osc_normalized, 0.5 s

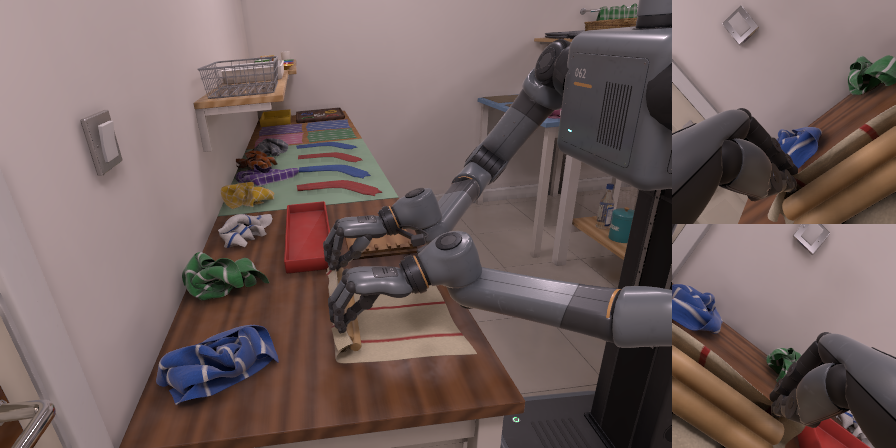R 629 -51 860, 55 1 -84, 84 2 55, 0, tips 15 40 124, 24 49 124, 6 50 125, -13 48 121. L 626 148 863, 54 2 -84, -84 -2 -54, 0, tips 15 -40 125, 24 -52 125, 6 -50 125, -13 -48 121. Base. Camera 632 783 1325, -1 -91 -41, -100 5 -8

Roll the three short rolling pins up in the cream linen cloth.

[-0.026, 0.003, -0.001, 0.008, -0.042, 0.008, 1.00, 0.000, 0.000, 0.000, 0.000, 0.000, 0.000, 0.000, 0.000, 0.000, 0.000, 0.000, 0.000, -0.025, -0.001, -0.001, 0.000, -0.049, 0.000, 1.00, 0.000, 0.000, 0.000, 0.000, 0.000, 0.000, 0.000, 0.000, 0.000, 0.000, 0.000, 0.000, 0.000, 0.000, 0.000]
